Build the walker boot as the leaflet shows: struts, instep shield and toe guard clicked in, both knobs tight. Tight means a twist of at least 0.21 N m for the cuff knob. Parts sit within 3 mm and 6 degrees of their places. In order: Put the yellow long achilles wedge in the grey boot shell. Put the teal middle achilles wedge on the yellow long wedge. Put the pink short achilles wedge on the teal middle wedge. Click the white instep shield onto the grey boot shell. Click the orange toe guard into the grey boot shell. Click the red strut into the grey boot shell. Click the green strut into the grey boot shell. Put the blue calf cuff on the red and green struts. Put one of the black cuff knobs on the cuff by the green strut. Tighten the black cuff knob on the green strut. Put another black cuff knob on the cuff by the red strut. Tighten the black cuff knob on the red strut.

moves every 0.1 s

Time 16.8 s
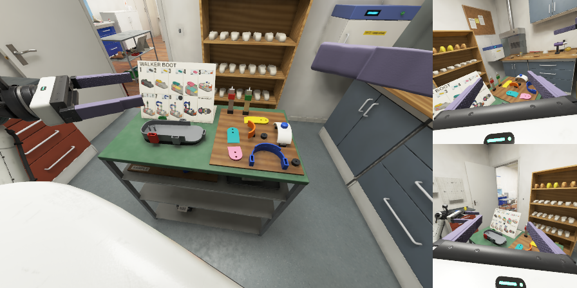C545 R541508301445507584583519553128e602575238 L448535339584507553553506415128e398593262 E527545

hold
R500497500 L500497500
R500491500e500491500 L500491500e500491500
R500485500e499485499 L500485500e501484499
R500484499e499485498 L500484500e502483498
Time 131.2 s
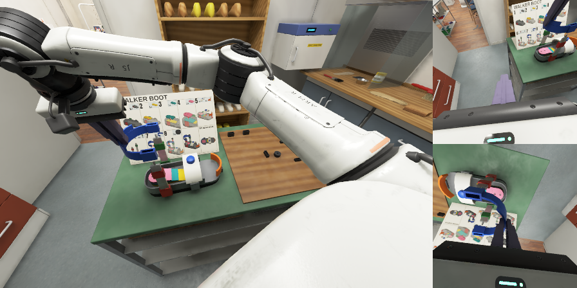C541 R430565328490593536403500474007e509516320 L380563256493565576600500509000e402519132 E465542

hold
R500500500
R500502501
R500505501
R500506501500499500500
R500506500
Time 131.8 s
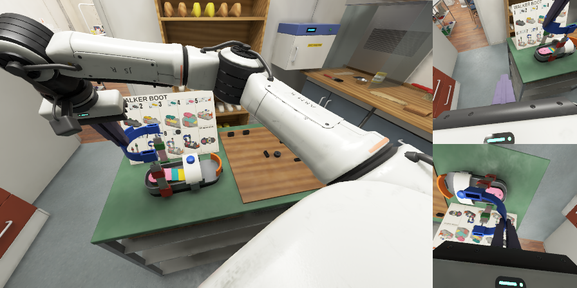C541 R430567329490593536404499474007e509517320 L380563256493565576600500509000e402519132 E465542

R501505500
R501505501501499500500
R500506501
R500506500500500500500
R500506500
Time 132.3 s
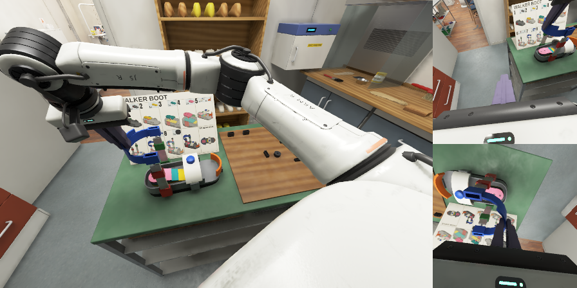C541 R430570329489593536404499473007e510519321 L380563256493565576600500509000e402519132 E465542

R500505500
R500505500
R500506500
R500506500
R500506499
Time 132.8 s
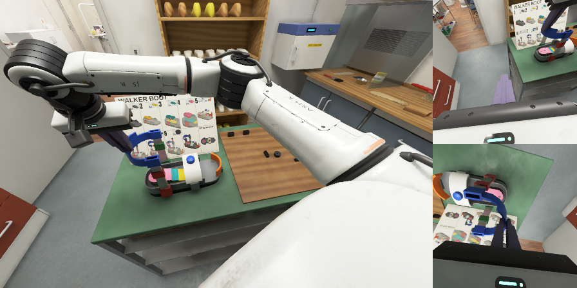C541 R430573329489593536404499473007e510520321 L380563256493565576600500509000e402519132 E465542

R500505499
R500505500
R500506501
R500506500
R500505500
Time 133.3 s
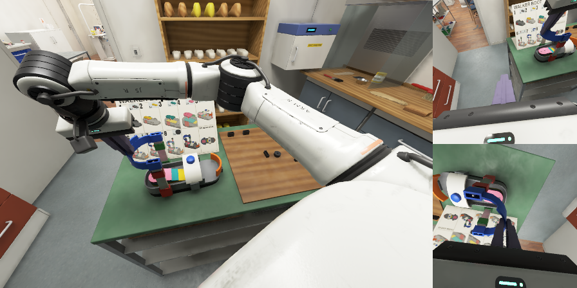C541 R430576329489593536404499473007e510522322 L380563256493565576600500509000e402519132 E465542

R500505500
R500506500
R500506500
R500506500
R500505500
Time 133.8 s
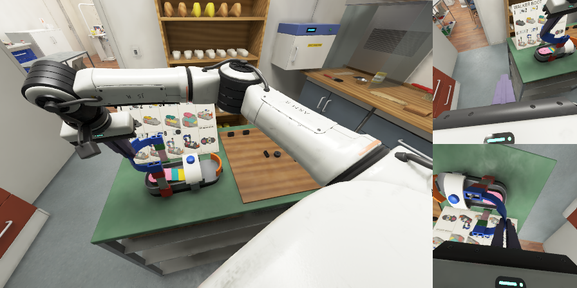C541 R430579329489593536404499473007e510523322 L380563256493565576600500509000e402519132 E465542

R500503500
hold
hold
R500500500500500500500
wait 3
R500500500500500500540 L500500500500500500540
L500500500500500500540
L500500500500500500540
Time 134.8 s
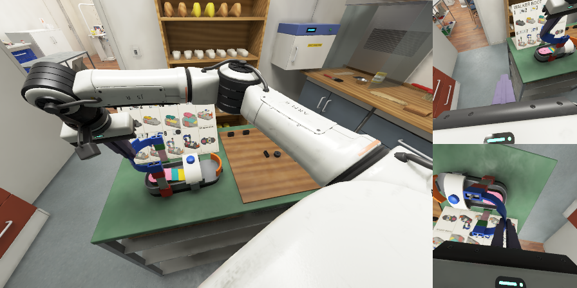C541 R430579329490593537404500473007e510523322 L380563256493565576600500509000e402519132 E465542

L500500500500500500540
L500500500500500500540
L500500500500500500538
hold
hold
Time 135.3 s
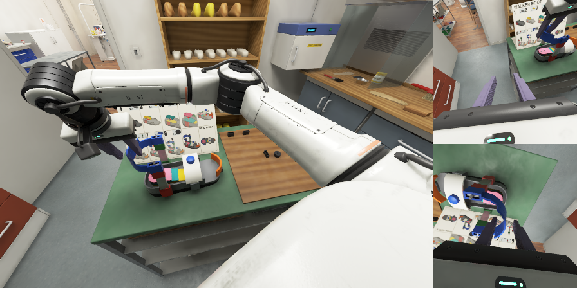C541 R430579329490593537404500473047e510523322 L380563256493565576600500509050e402519132 E465542

R500497500 L502501501498500500500
R499490500500500501500 L507501505495499501500
R501483501 L513502509491498502500
R505478502499500501500 L519502512487497503500
R508475503498500502500 L522503514486497503500
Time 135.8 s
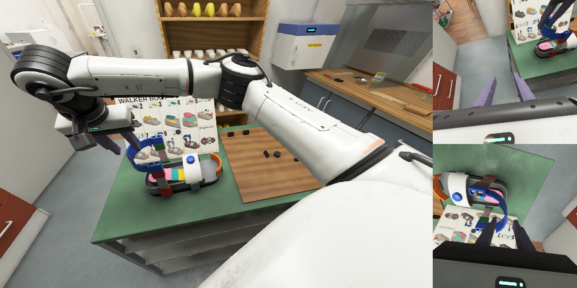C541 R430574329489592536404499473047e511520322 L384564259490572569599503511050e393525140 E465542

R513476504498501502500 L523502515486496502500
R525481507497501503500 L529502519487496501500e465542585
R536486511495502505500 L535501523487496500500e475517590
R545488514495503506500 L542500526488497500500e485496586
R554490516495503506500 L549501531490497499500e495487585
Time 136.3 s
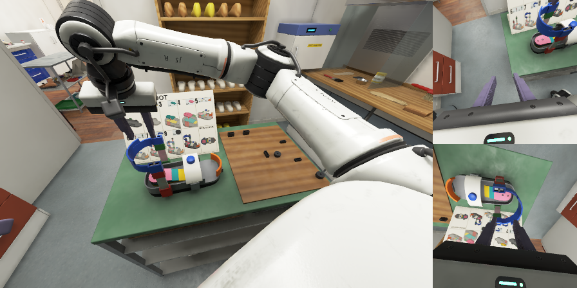C541 R446563334482593531404489476047e529518330 L402565271485587547598508517050e377540183 E465542

R561492518496504505500 L554502536495497496500e504484577
R565496520497505503500 L557505539500498495500e511491567
R566498520498505500500 L557512539505498495500e515501556
R566499520499505499500 L554522538509498496500
R567500520500506498500 L550530537512499497500
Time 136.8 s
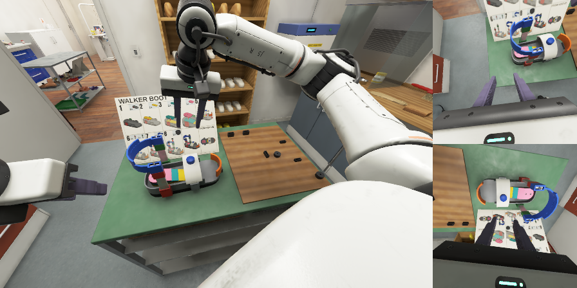C541 R480560345479593528403483484047e565522333 L431571292488587547598502522050e382538218 E465542

R568501521500507496500 L547537536514499499500
R568503520499506495500 L542540533514498501500
R567510520499506495500 L536539528513498502500
R565517520499506495500 L529534522512498503500
R562524518498506495500 L520526515509499503500
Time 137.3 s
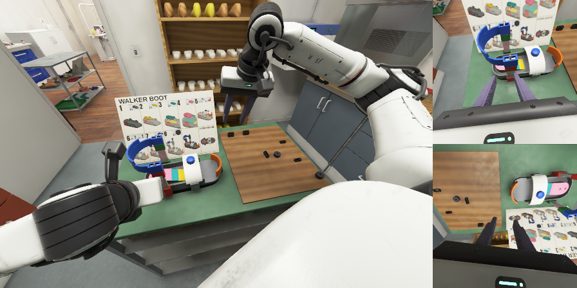C541 R517564356488595530401489496047e593528323 L452590308483574565597499526050e395553235 E465542

R560530517496506495500 L512517509506500502500
R557536516495505496500 L505509504
R554540515495505496500 L501503501501500500500
R552544513494505497500
R549546512492504498500
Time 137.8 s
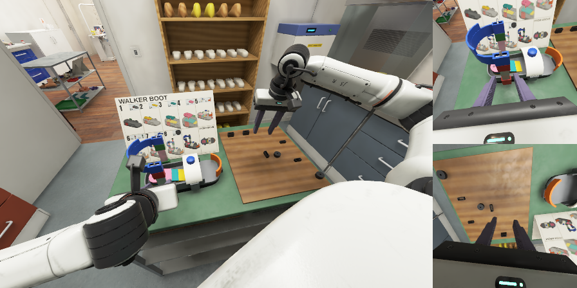C541 R547585365497598521400496506047e611532309 L455595311481570569596500526050e398557237 E465542

R547548512491504498500
R543548511490504499500
R538545509491503499500
R531538507492502500500
R521528504494502500500
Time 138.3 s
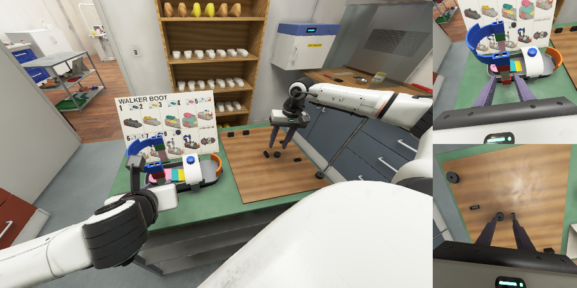C541 R568608370500600505401499512047e613533307 L455595311481570569596500526050e398557237 E465542

R512517502497501500500
R505508501499501500500
hold
hold
hold
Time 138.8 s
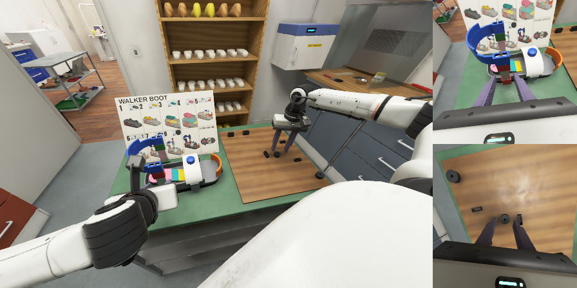C541 R573614371499600500401499514047e612534307 L455595311481570569596500526050e398557237 E465542

hold
R500505501500500499500 L499505505
R500510501 L498511510
R500515500 L498515513
R500517499 L497515513
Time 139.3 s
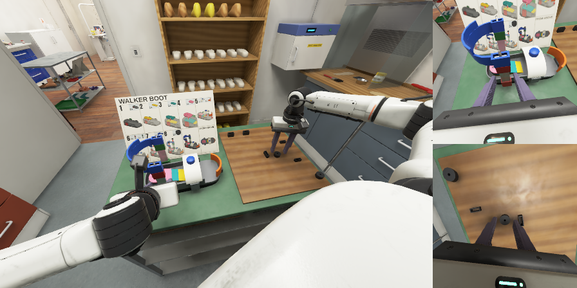C541 R573618371500600500401500514047e611535308 L454599314481570569596500527050e399558237 E465542

R500515500 L497513513
R500511500 L497511511
L498509509
L498507507
L499504504
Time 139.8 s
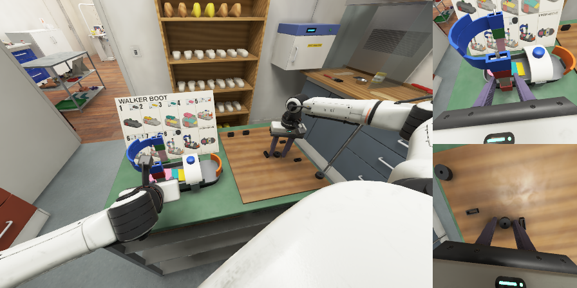C541 R573623371500600500401500514047e611535309 L453604320481570569596500526050e400560237 E465542

hold
hold
hold
R500500500500500500460 L499500500500500500460
R500500500500500500460 L499500500500500500460
R500500500500500500460 L500500500500500500460
